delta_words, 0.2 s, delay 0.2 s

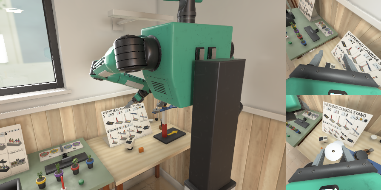R 124 419 1260, -69 71 17, 24 0 97, 57. L -114 393 1183, -75 65 13, 17 0 98, 69. Base. Camera 766, -1 26 96, 100 3 0

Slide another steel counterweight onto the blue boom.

R left 26 down 12 away 24 tipaway 0 close 10 L left 1 B500500500
